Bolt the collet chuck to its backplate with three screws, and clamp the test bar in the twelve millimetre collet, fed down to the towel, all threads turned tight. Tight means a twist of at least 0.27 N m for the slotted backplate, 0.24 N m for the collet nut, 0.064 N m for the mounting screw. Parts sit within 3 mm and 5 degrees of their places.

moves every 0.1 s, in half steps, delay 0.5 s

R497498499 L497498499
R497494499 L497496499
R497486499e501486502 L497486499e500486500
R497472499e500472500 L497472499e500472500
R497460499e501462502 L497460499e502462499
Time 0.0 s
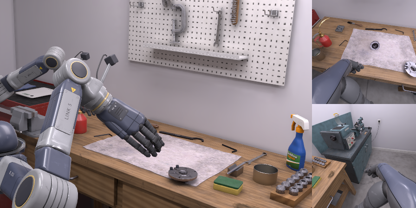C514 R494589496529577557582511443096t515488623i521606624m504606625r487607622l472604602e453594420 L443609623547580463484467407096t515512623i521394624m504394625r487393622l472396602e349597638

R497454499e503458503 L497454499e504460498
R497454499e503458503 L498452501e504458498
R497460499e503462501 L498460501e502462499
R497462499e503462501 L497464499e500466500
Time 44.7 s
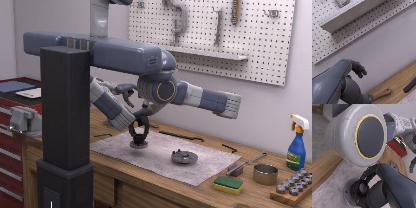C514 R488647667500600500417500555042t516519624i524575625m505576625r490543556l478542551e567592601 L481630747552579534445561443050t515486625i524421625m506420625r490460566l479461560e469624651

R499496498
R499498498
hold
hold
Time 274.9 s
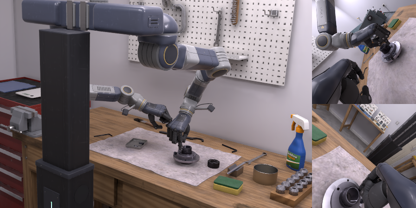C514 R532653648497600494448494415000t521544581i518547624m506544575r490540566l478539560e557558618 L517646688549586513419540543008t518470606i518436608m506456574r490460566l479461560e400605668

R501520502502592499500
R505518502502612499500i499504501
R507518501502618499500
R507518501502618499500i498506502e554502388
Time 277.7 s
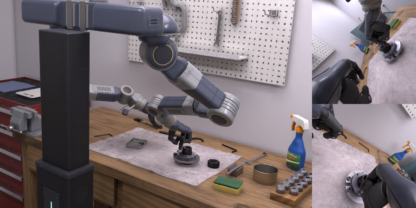C514 R532653648506600505580492559000t521544581i517549625m506544575r490540566l478539560e561591579 L517646688549586513419540543008t518470606i518436608m506456574r490460566l479461560e400605669

R498498501501392502500
R501498502500392500500
R501498502498390501500e490480556
R499498503498386501500
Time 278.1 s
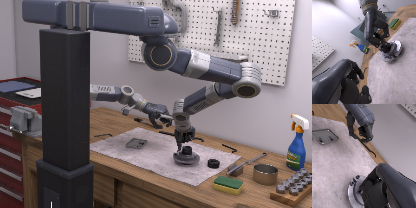C514 R532653648502600507512493599000t521544581i517548625m506544575r490540566l478539560e576564573 L517646688549586513419540543008t518470606i518436608m506456574r490460566l479461560e400605669

R498498501500384500500e481540560
R496498502501384502500e472558565
R499500498497384499500e459550586
R497500499497384499500
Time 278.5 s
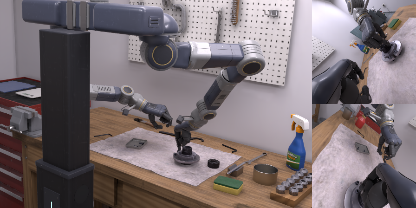C514 R532653649496600506436493576000t521544581i517548625m506544575r490540566l478539560e577547580 L517646688549586513419540543008t518470606i518436608m506456574r490460566l479461560e400605669

R494500500498384501500e434522602
R492498501500384500500e430518593
R494498500499402498500e439512572
R496498500497446499500
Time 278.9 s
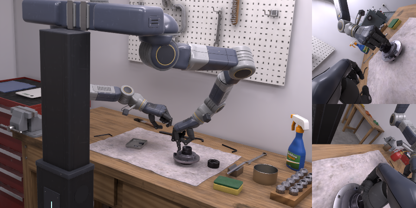C514 R532653649493600501400493499000t521544581i517548625m506544575r490540566l478539560e573553593 L517646688549586513419540543008t518470606i518436608m506456574r490460566l479461560e400605669

hold
hold
hold
hold
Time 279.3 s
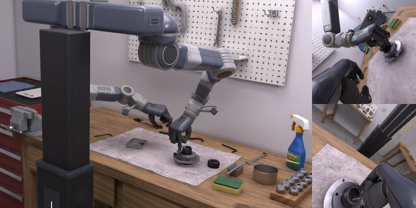C514 R532653649495600495441493419000t521544581i517548625m506544575r490540566l478539560e558558616 L517646688549586513419540543008t518470606i518436608m506456574r490460566l479461560e400605669

R500506489502500499500
R503512481
R502512484
R501510491499500498500
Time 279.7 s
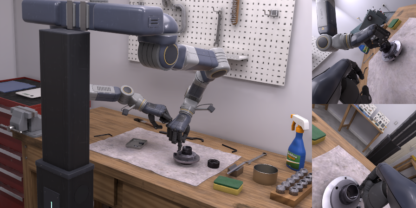C514 R531653649496600494447492415000t521544581i517548625m506544575r490540566l478539560e556558618 L517646688549586513419540543008t518470606i518436608m506456574r490460566l479461560e400605669

R500510494
R498508496
R501508502i499504501
R503508503i499505502
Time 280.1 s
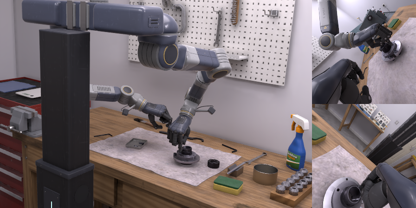C514 R532655647496600494447493415000t521544581i517547624m506544575r490540566l478539560e557559617 L517646688549586513419540543008t518470606i518436608m506456574r490460566l479461560e400605669

R505508502
R508510499i499504501
R509510494
R509510490i500501500
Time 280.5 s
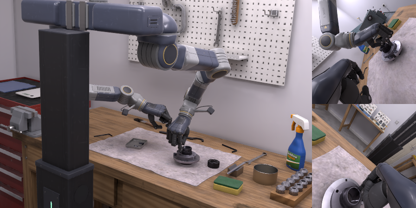C514 R531655647497600494447493415000t521544581i518545624m506544575r490540566l478539560e557559617 L517646688549586513419540543008t518470606i518436608m506456574r490460566l479461560e400605669

R507510486i500502501
R505510485i500502501
R499510487
R495510489
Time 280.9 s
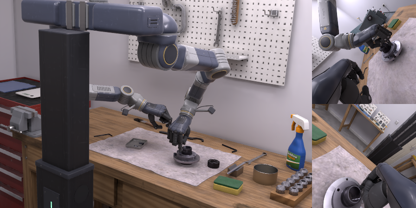C514 R532654647496600494447493415000t521544581i517548625m506544575r490540566l478539560e556559617 L517646688549586513419540543008t518470606i518436608m506456574r490460566l479461560e400605669

R495508493i499506502
R495508498i498508503
R494508502i498511503
R496508506i498511504
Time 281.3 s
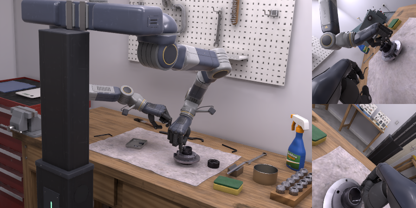C514 R532655646496600494447493415000t521544581i518545623m506544575r490540566l478539560e558559616 L517646689549586513419540543008t518470606i518436608m506456574r490460566l479461560e400605669

R496508506
R500510506i498509503
R503510503
R504510500i499507502
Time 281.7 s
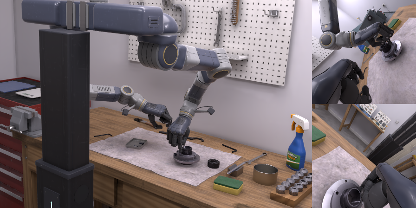C514 R531655646497600494447493415000t521544581i518543623m506544575r490540566l478539560e558559616 L517646688549586513419540543008t518470606i518436608m506456574r490460566l479461560e400605669

R505512496i499507502
R503512490
R501512487i499505501
R500512485
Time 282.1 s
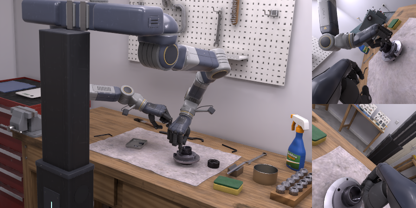C514 R532655647497600494447493415000t521544581i517548625m506544575r490540566l478539560e557559617 L517646688549586513419540543008t518470606i518436608m506456574r490460566l479461560e400605669

R499512487
R495512489i498511503
R495510493
R495510498
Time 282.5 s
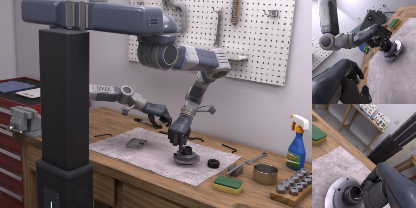C514 R532655647497600494447493415000t521544581i517548625m506544575r490540566l478539560e557559617 L517646688549586513419540543008t518470606i518436608m506456574r490460566l479461560e400605669

R494510500i498510503
R495510504i498513504
R498510505i499508503
R500510506i498511503
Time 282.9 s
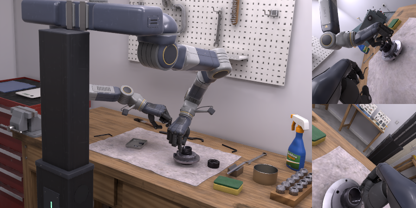C514 R531655646497600494447493415000t521544581i518545623m506544575r490540566l478539560e558559616 L517646688549586513419540543008t518470606i518436608m506456574r490460566l479461560e400605669

R503512503i499503501
R504512500i499501501
R505512496i500499500
R506512493i500498499
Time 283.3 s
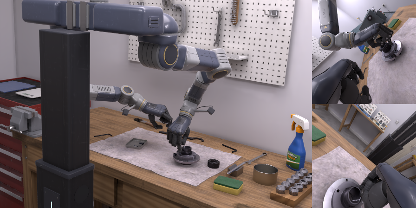C514 R532655647497600494447493415000t521544581i517548624m506544575r490540566l478539560e557559617 L517646688549586513419540543008t518470606i518436608m506456574r490460566l479461560e400605669

R504514490i500497499
R502512488502500499500i500497499
R501512491i500497499
R499512492i500499500
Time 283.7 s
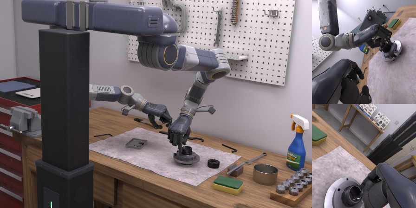C514 R532655647497600494447493415000t521544581i517548624m506544575r490540566l478539560e557559617 L517646688549586513419540543008t518470606i518436608m506456574r490460566l479461560e400605669

R498510496
R498508501i500499500
R504498505
R507488508
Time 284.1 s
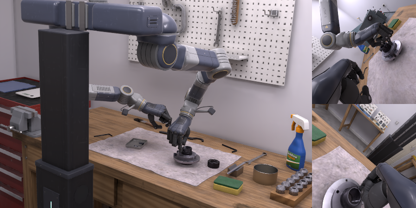C514 R531655646496600494447493415000t521544581i518544622m506544575r490540566l478539560e558559616 L517646688549586513419540543008t518470606i518436608m506456574r490460566l479461560e400605669

R506488504
Ri499503501
Ri499504502
R498498496i499504502
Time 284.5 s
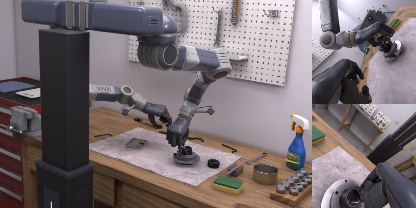C514 R531655645497600494447493415000t521544581i518541622m506544575r490540566l478539560e558559616 L517646688549586513419540543008t518470606i518436608m506456574r490460566l479461560e400605669

Ri499503501
Ri500502501
R499504498
R498510494
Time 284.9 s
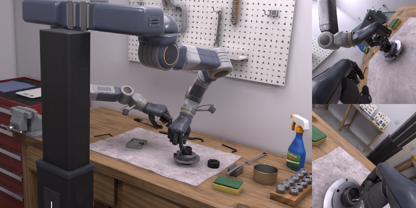C514 R532653647497600494447493415000t521544581i518543623m506544575r490540566l478539560e558558616 L517646688549586513419540543008t518470606i518436608m506456574r490460566l479461560e400605669

R497514493
R498514494500500500500
R500516496500526500500
R501516497500574500500
R504516498502606499500i499504501e556512421
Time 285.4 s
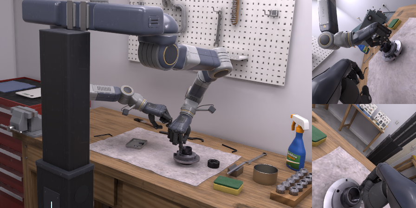C514 R532654647497600494447493415000t521544581i517548624m506544575r490540566l478539560e558558616 L517646688549586513419540543008t518470606i518436608m506456574r490460566l479461560e400605669

R506516500503616501500
R506516500503618501500
R506514498500618500500i498507503
R506514498500590500500i498508504
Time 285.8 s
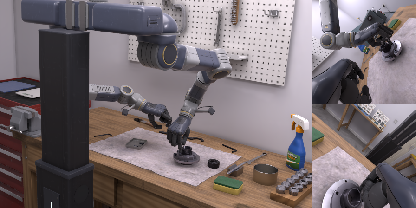C514 R531655646496600494441493420000t521544581i518544623m506544575r490540566l478539560e559559615 L517645688549586513419540543008t518470606i518436608m506456574r490460566l479461560e400605669

R505514496500544500500i498510504
hold
Ri498510503
Ri498510503
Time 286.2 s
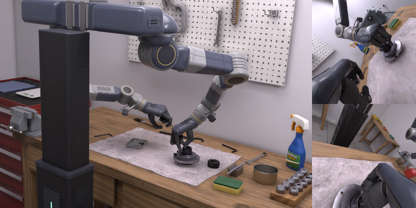C514 R531655646493600499401493490000t521544581i518541621m506544575r490540566l478539560e572559594 L517646688549586513419540543008t518470606i518436608m506456574r490460566l479461560e400605669

R498514496502526499500i498511503
R498514496502572499500
R500514496502600499500i497512504
R499514498500604500500i497513504
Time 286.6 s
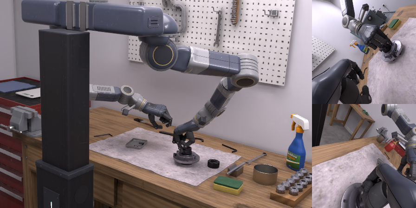C514 R532655646493600501405493531000t521544580i518542622m506544575r490540566l478539560e575558583 L517646688549586513419540543008t518470606i518436608m506456574r490460566l479461560e400605669

R498514501501600502500i497514504
R498512501503600501500i497516505e497494529
R500512500502600499500e494548500
R501514493497568497500i496518505e495560483
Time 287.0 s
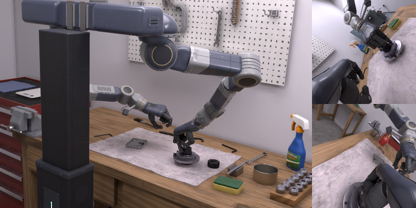C514 R532655646494600504422493562000t521543581i518542622m506544575r490540566l478539560e577554575 L517646688549586513419540543008t518470606i518436608m506456574r490460566l479461560e400605669

Ri496517505e496534491
R502516495497506499500
Ri497515504
hold
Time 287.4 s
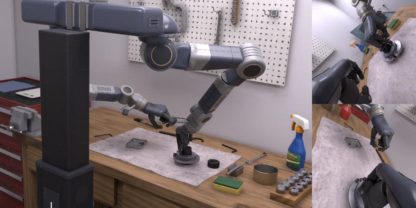C514 R532655646497600508477492597000t521544581i518543623m506544575r490540566l478539560e577549579 L517646688549586513419540543008t518470606i518436608m506456574r490460566l479461560e400605669

hold
Ri497516503
R502516499500522500500e493544483
R502516499500566500500i497517503e479598474
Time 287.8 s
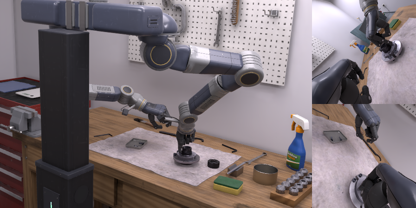C514 R532655646500600507506493600000t521544581i517547624m506544575r490540566l478539560e577555576 L517645688549586513419540543008t518470606i518436608m506456574r490460566l479461560e400605669

R502516499499600498500i497515503e459632491
R500508496497614499500i498511501e438638512
R500500496499616498500i498507501e420632526
R500500494499616498500i499505500
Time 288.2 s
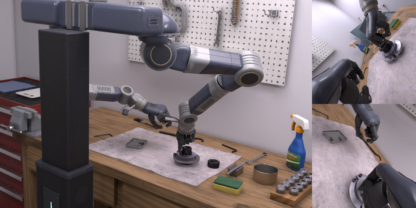C514 R532655646500600507506493600000t521544581i517547624m506544575r490540566l478539560e577555576 L517646688549586513419540543008t518470606i518436608m506456574r490460566l479461560e401605669

R499502492499600498500i499503500e413592535
R498502490497554499500i499502500
Ri499502500
Ri499501500
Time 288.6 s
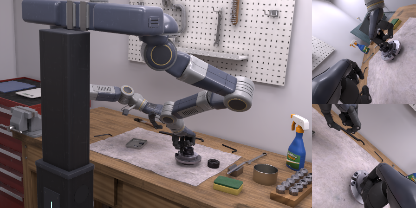C514 R533656646503600506566493575000t521544581i516557627m506544575r490540566l478539560e569580574 L517646688549586513419540543008t518470606i518436608m506456574r490460566l479461560e400605669

Ri499503500
R498498496i499502500
R497492497i499501500
R497484497i499500500
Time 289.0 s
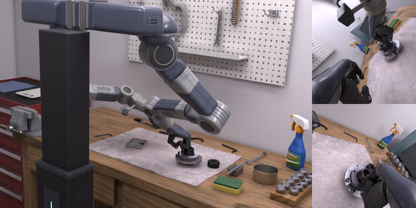C514 R532657645507600501598493518000t521544581i516556627m506544575r490540566l478539560e553599580 L517646688549586513419540543008t518470606i518436608m506456574r490460566l479461560e400605669

R499478498502498499500i499500500
R501476497505488496500i500499500
R500480496509468490500i500497499
R500486494514452486500i501496499e547454483
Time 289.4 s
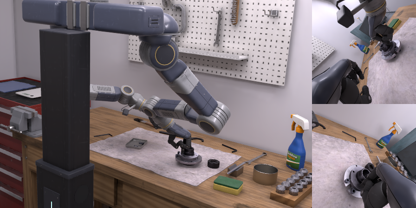C514 R533656645507600501598493518000t521544581i516554626m506544575r490540566l478539560e553599581 L517646688549586513419540543008t518470606i518436608m506456574r490460566l479461560e400605669

R499492492515442483500e556438484
R498496490517436482500e557428486
R497496488518434482500e552424490
R499496487515442483500e540434486
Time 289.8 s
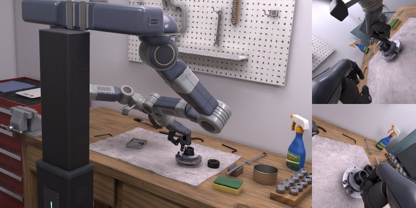C514 R533652645508600503597492521000t521544581i516552626m506544575r490540566l478539560e554598580 L517646688549586513419540543008t518470606i518436608m506456574r490460566l479461560e400605669

R499498492509460490500e521468466
R498500494504474494500e500510425
R497500493505480496500e475540381
R499500492505482496500e443560350
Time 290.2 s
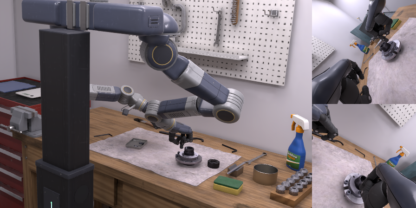C514 R533650644516597519578476557000t521544581i517548625m506544575r490540566l478539560e565585577 L517646688549586513419540543008t518470606i518436608m506456574r490460566l479461560e400605669

R501498497505488496500e429558369
R501494502505494496500e454532435
hold
hold
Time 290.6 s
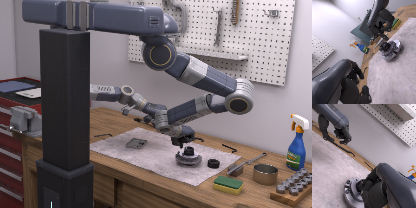C514 R533650643516593532552465577000t521544581i517548625m506544575r490540566l478539560e570578568 L517646688549586513419540543008t518470606i518436608m506456574r490460566l479461560e400605669

hold
R499500498
hold
hold
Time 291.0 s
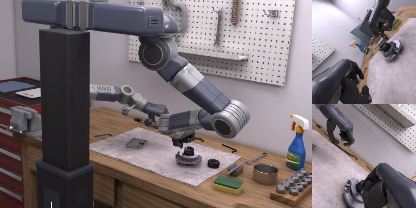C514 R533649643516592537544460581000t521544581i517548625m506544575r490540566l478539560e559588543 L517645688549586513419540543008t518470606i518436608m506456574r490460566l479461560e400605669

R499498498
Re510494509
hold
hold
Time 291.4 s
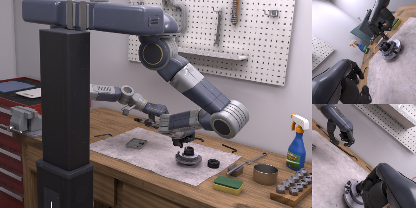C514 R533649643516592537543460581000t521544581i517548625m506544575r490540566l478539560e559589543 L518646688549586513419540543008t518470606i518436608m506456574r490460566l479461560e400605669

hold
hold
R498500496500488500500e506486487
R503500497497472499500
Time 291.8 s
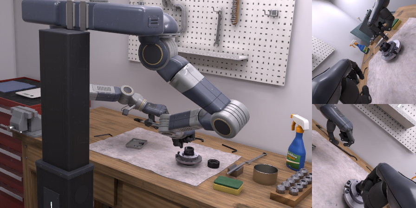C514 R533649643516592537544460581000t521544581i517548625m506544575r490540566l478539560e560588544 L517646688549586513419540543008t518470606i518436608m506456574r490460566l479461560e400605669

R508502499497454499500
R509502501497440499500
R508502499497434499500
R506500500497434499500
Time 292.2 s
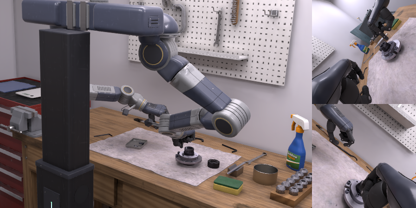C514 R533649643515592537543460581000t521544581i517548625m506544575r490540566l478539560e560588544 L517646688549586513419540543008t518470606i518436608m506456574r490460566l479461560e400605669

R505502496495442498500
R506504493495452498500e436568455
R507504497497456497500e446568479
R506508498497464499500e475542508
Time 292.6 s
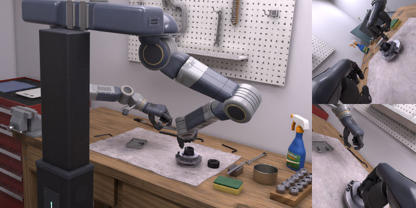C514 R534650643502592538509462592000t521544581i517548625m506544575r490540566l478539560e567576542 L518646688549586513419540543008t518470606i518436608m506456574r490460566l479461560e400605669

R502510499498474501500e495522519
R500510500498486501500e499512513
R498508501
hold
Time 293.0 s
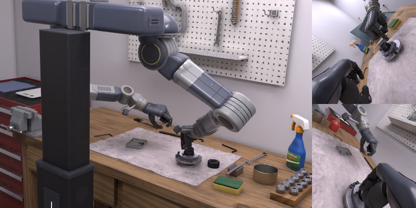C514 R536651643489594533470465589000t521544581i517548625m506544575r490540566l478539560e560580533 L517646688549586513419540543008t518470606i518436608m506456574r490460566l479461560e400605669

R497500497
hold
hold
hold
